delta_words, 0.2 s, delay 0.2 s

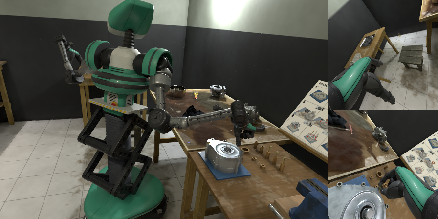R 365 478 796, 4 100 4, 69 -6 72, 0, tips 8 41 124, 23 55 125, 7 44 74, -10 41 66, -22 40 60. L -686 355 1649, 0 100 0, -50 0 -86, 96, tips 15 12 123, 21 -106 124, 4 -106 125, -13 -107 122, -28 -104 102. Base. Camera 581, 2 39 92, 100 -6 0

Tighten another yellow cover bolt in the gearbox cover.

R near 1t509504498i496495497m500500499r500500500l500500500 L right 0 B500500500
